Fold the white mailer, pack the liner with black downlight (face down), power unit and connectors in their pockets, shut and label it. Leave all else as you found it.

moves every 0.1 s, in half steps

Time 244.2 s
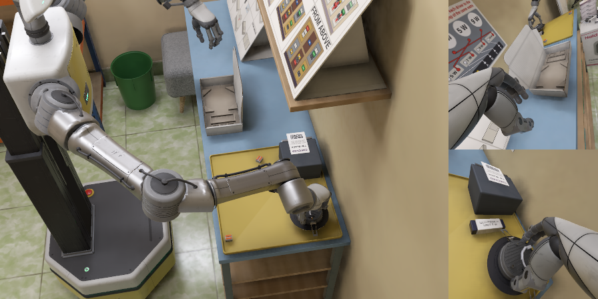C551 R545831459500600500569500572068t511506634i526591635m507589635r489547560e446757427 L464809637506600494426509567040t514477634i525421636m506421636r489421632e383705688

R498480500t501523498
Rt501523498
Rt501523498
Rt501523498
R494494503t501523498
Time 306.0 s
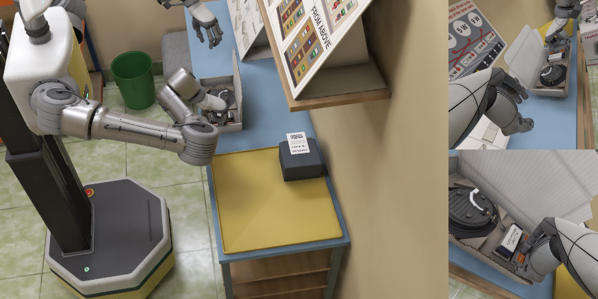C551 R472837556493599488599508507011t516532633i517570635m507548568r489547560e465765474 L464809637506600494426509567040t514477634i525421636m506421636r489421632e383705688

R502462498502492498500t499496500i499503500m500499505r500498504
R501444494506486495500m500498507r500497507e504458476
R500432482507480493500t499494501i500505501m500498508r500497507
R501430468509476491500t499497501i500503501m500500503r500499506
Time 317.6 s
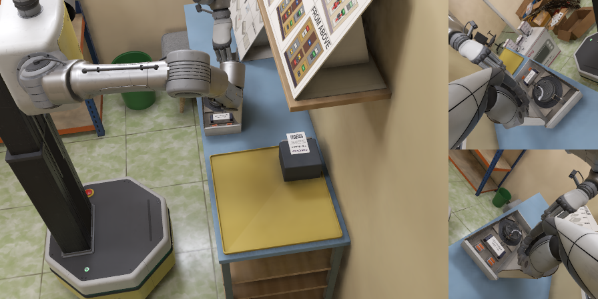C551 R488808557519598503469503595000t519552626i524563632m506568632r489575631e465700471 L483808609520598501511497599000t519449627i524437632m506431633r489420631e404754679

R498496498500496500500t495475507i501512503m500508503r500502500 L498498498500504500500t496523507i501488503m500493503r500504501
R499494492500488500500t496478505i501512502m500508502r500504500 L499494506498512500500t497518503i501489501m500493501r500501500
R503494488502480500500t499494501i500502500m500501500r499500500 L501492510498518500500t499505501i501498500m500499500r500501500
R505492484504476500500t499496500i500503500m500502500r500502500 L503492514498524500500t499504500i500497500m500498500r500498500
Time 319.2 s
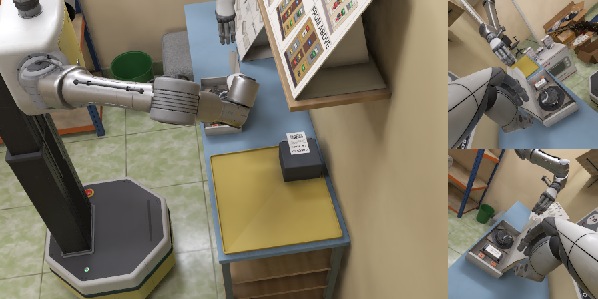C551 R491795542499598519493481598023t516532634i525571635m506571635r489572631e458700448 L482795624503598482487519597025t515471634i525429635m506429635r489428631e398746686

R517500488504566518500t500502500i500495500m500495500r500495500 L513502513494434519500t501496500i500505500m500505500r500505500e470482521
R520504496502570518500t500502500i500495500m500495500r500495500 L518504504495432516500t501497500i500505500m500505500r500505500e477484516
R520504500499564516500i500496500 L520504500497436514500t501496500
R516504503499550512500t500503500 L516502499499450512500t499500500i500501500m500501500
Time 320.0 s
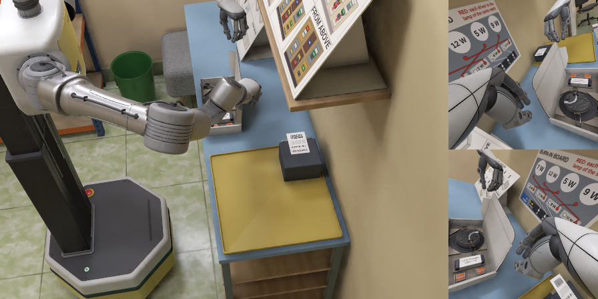C551 R497797542494597522563487577011t516537634i525563635m506563635r489565631e455710439 L489796626498597478423513563010t516463634i525437635m506436635r489435631e391741690

R508500503499532508500t500499500i500499500m500499500 L510502497499466506500t500501500i500501500m500501500r500501500
R508502503499532508500t500499500m500501500 L510502497499468508500t500501500
R510502501499534508500t500504499i499498500m500499500r500499500 L510502497501466508500t500496499i500502500m500501500
R512502503499538508500t500499501i500500501m500500501 L512502497501462510500t501487496i499507497m500503498
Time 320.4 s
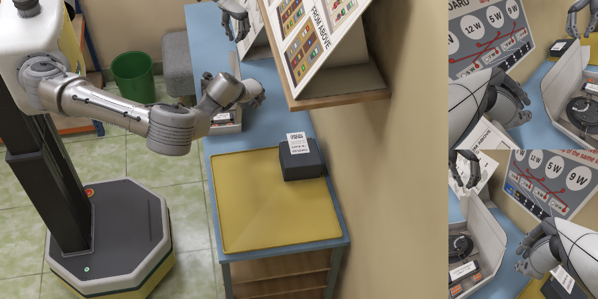C551 R500797542493597523580492559010t516536634i525562635m506563635r489564631e456713440 L491797626497597476410508542009t516462633i525438635m506437635r489436631e392744689

R510502501499532506500t500501501i500501500 L510500497501466508500t501484495i499508497m500504498
R504500502500518504500t500505499i500497499m500498499 L504500498t499506502i501496501m500498501
Rt500501501i500501500m500500499 Lt498505502i500497501m500498501
Rt500499500i500501500 L498498498t498508503i500496502m500497502
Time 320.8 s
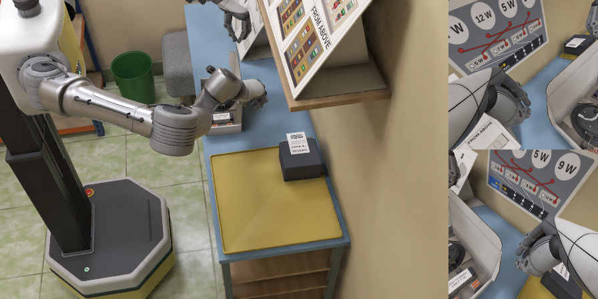C551 R502798543492597524590496544004t517541634i525561635m506562635r489563631e457715442 L493798626497597476403504525003t517458633i525439634m506438635r489436631e392746688

Rm500501501
Rt500499500
hold
R498498500 L498498498
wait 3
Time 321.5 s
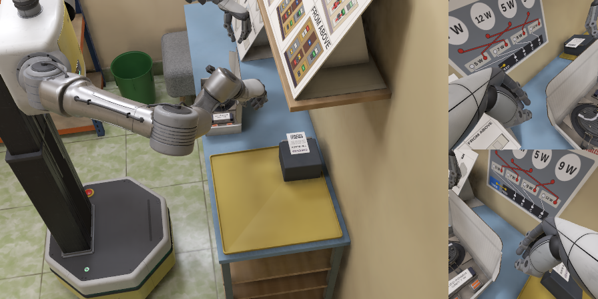C551 R502798543492597524590496544008t517538634i525562635m506563636r489563631e457715442 L493798625498597476403504525009t516462634i525437636m506437636r489436631e393746688

R490516503500514502500 L497516488498488504500
R485534507499528506500e514534519 L494534476499476506500
R481548512499538508500e517544531 L493548468499470508500e509534485
R481546514499538508500t500498500i500502500m500502500r500502500 L493546470501470508500t500501500i500499500m500499500r500499500e516552472
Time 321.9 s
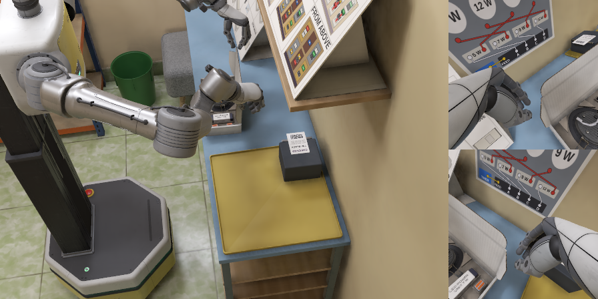C551 R499804545493597524596500528008t517538634i525563635m506563636r489563631e459720445 L493804622497597475401500511009t516462634i525437636m506437636r489436631e394751686

R481530514501526506500t499495500i500506500m500506500r500506500 L493528472501478506500t499504500i500495500m500496500r500496500
R485508515500512502500t500498500i500502500m500502500r500502500 L490508477500488504500t500501500i500499500m500499500r500499500
R487498515500506502500t499497500i500503500m500503500r500503500 L490496481t499503500i500497500m500497500r500497500
R487498515498504502500 L490498483500498500500t500501500i500499500m500499500r500499500
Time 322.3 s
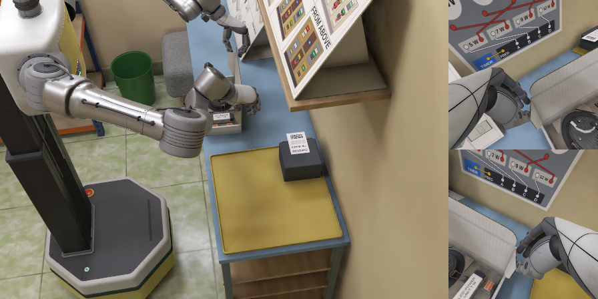C551 R497808548493596526599503515015t516535634i525566635m506566636r489567631e461725449 L492808617497597474400497501013t516464634i525435636m506434636r489434631e395758683

R491498515498504500500t499494500i500505500m500505500r500505500 L492498483500496500500t499505500i500495500m500496500r500495500
R493498517500504500500t500497500i500501500m500501500r500501500 L494498482500496502500t499508500i500493500m500494500r500493500
R493498517t499495500i500504501m500504500r500504500 L494498478500496502500t499509500
R493498517500502500500t500498500i500501501m500501500r500501500 L496496478t500503500i500501500m500500499r500501500
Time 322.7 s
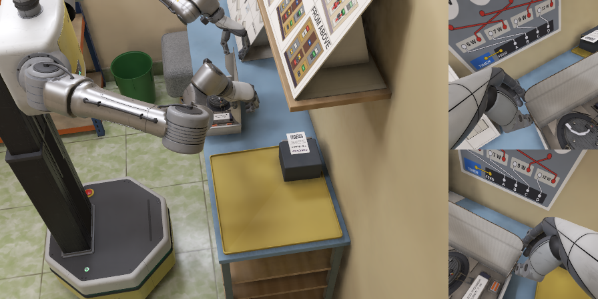C551 R495808551493597525599504513024t515530634i525570635m506570636r489570631e462726452 L491808614496597474400496498028t515472634i525428636m506428636r489427631e396760682

R493498517500504500500 L496498478500498500500i500502500m500502500r500502500
R493498517500504502500t500503500i500497500m500498500r500498500 L496498480500496500500t501496500m500502500
R495498516500504502500t500505499i500496499r500495500 L496498482t500497500i500501500r500503500
R497498516t501513497i500493498m500497499r500494500 L500498482500496502500t501491498i500505499m500501499r500506500
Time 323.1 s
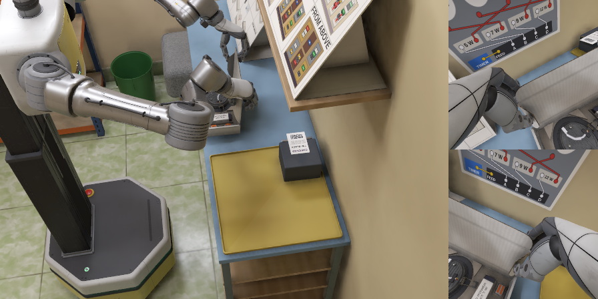C551 R494808555493596525599505510023t515530634i525568636m506570636r489569631e463727456 L490807610497597474400496496025t515471635i525430636m506430635r489430631e398762680

R499498512500502500500t502521493i499489496m500495497r500495500 L501500486t502481495i499510497m500504498
R501498506t502525491i498487495m500494497 L501500492t503471490i498515495m500507497
R500498500t500510497i499492497m500498499 L500498496t502476491i498514495
Rt498499501i500497500r500499500 Lt499492497i500506498m500502500
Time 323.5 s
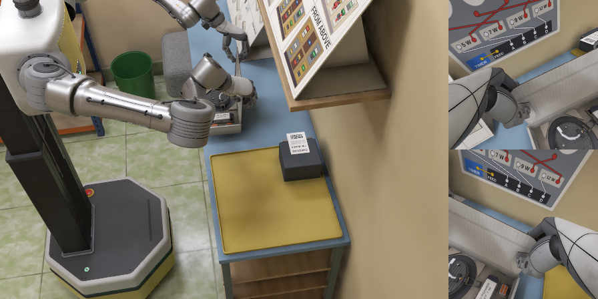C551 R495808557493596525599505509002t518545630i524562633m506564633r489565631e464727458 L491808608496596474400495494001t518454630i523438633m506435633r489435631e399763679

R497498488i500499500r500500501 L495496507500502498500t499503501i501500500m500498501
R496498478500496498500t500499500i501500500r500499500e495494484 L493496517500504498500t499505502i500499501r500501500
R499498470500494498500i500501500r500501500e492488477 L496496526500506498500t499505501i500499500m500498500r500501500
R503490470500494498500t500502499i500498500m500499500r500499499 L501492530500506498500t500501500i500501500m500500501r500501500
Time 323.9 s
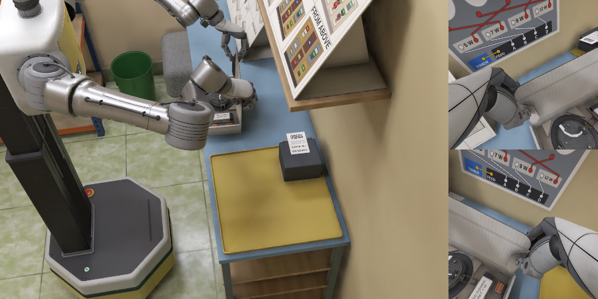C551 R495808553493597525599504512006t517542632i525564634m506565633r489564631e463726455 L490807612497597474400496497008t517460632i524436634m506434634r489436631e397761681

R507464471500496498500t500502499i499498499m500500501r500500499 L505466528t500500499i500501500m500500501
R510430475500496498500t500500499i500500499m500501500r500501500 L508434525500504498500t500501500i500498500m500498500r500498500
R509400491498496498500t499497500i500504500m500503500r500504500e495420488 L508410517502510498500t499504501i500495500m500497500r500495500
R503390516493498495500t499493502i500505501m500503500r500506501e504414518 L505406514502520496500t499505502i500496501m500498501r500495500
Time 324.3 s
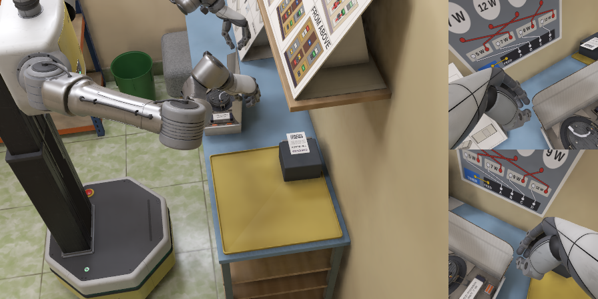C551 R497798549494597525599503514005t518543630i524562633m506565633r489565631e461716449 L492799617497597474400497500010t517460632i524436634m506433634r489435631e396752684

R498406560480496482500t498489503i500508502m500506502r500508500e525428578 L502438518499536492500t499505502m500499501
R493436595469494473500m500504502r500505500e538448629 L500480524499550488500t499504502i501498501r500499500
R491462599474496474500t499492502i501505501m500504501r500504500e534468631 L502500526499548488500i501499500
R491486577480498482500t499496501r500501500e522486606 L500506520499538490500i501500500m500501500r500501500
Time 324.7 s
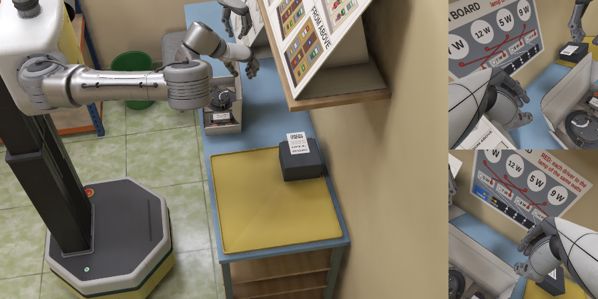C551 R497781564509599509598490518024t515531634i525571635m506571635r489573631e466704469 L493789621496597476405504531019t516467634i525431635m506432635r489431631e395743688

R493494557487498485500t499497500i500502500m500502500r500502500e514496587 L497504510499532490500i500501500
R492496549489498487500t500498500r500501500 L497504506499532492500t500499499r500502500
R492504541493498493500i500501500 L497506510499530494500i500501500r500501500
R495512535 L497508512499530494500t500498500i500501500m500501500r500501500
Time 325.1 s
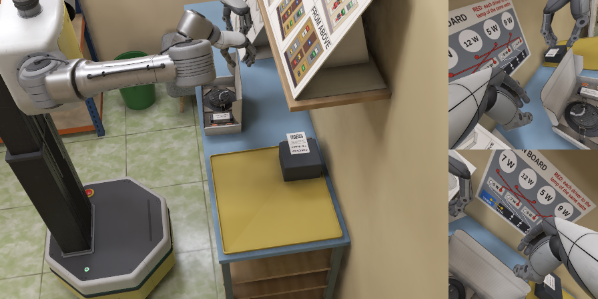C551 R496780575517599501597483520029t515528634i525573635m506573635r489574631e467703485 L492791624496597476415510552017t516466634i525432635m506432635r489432631e394741689

R497516530 L499508512501530492500t500497500i500501500m500501500
R496516526 L499508512501534492500t501491498i499504499m500502500r500502500
R495510514 L497510516501544490500t500499500i500502500
L498512522499554486500t500496499i500503499r500503500
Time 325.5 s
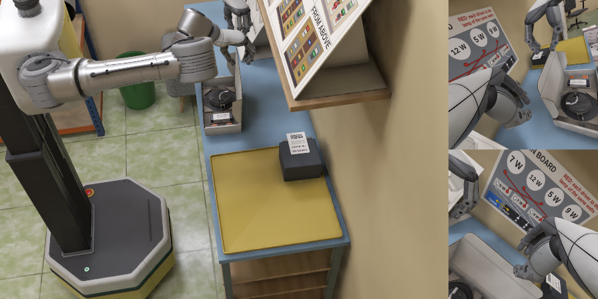C551 R495784581517599501596483520029t515528634i525573635m506573635r489574631e468706490 L492793628497597478432514572009t517460633i525435635m506434635r489434631e396742688

L498516524499562484500t499503501i500499500r500501500
L500520522501564484500t500500501i500502501m500503501r500503500
L502526522501562486500t500495499i499502500m500502500r500502500
L504532520501560486500t500501500i500499500m500501500
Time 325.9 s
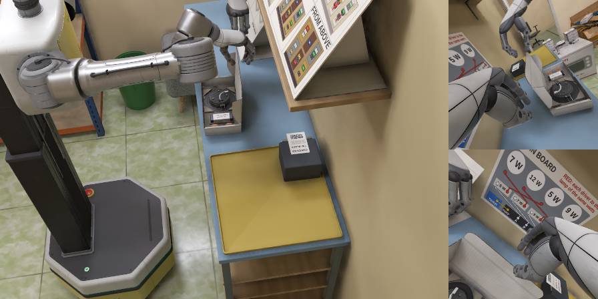C551 R495784580517599501596483520029t515528634i525573635m506573635r489574631e468706490 L493798633499598478472521594008t517461634i525437635m506437636r489437631e404748682

L509548511501554488500t500499501i500502500m500502500r500501500
L516562501503546490500t500497499i500503499m500502499e566518436
L519564490503528494500t501486495i499509497m500504498
L517556484t500501500i500501500m500501500
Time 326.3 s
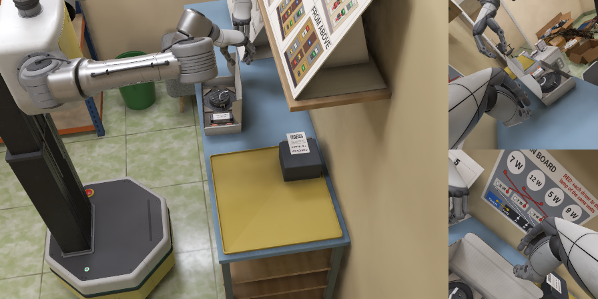C551 R495784580517599501596483520029t515528634i525573635m506573635r489574631e468706490 L496809634500598478505522597000t518455632i524441634m506439634r489438631e415752671

L507534487t500497499i500501500m500501500
Lt500491497i499504498m500502499
Lt499504502i501498501m500499501
Lt499503501i500499501m500500501
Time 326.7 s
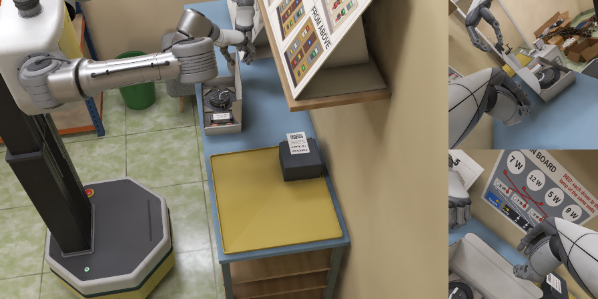C551 R495784580517599501596483520029t515528634i525573635m506573635r489574631e468706490 L497814633499598479505521598000t518453632i524441634m506441634r489438631e417754669

Lt499507502i501498501m500498501
hold
hold
R498498496 L498496496
R498498496
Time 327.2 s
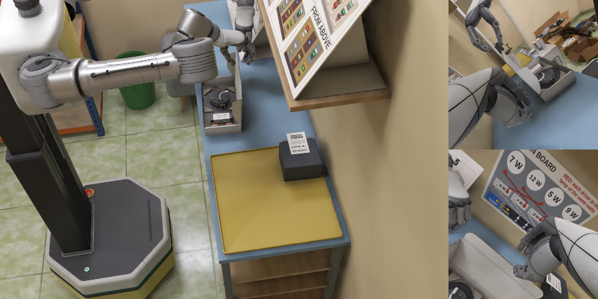C551 R495784580517599501596483520029t515528634i525573635m506573635r489574631e468706490 L497814633499598479505521598005t517460634i525439635m506439635r489438631e417754669

hold
hold
Re502518498
Re505558486
Re506594475
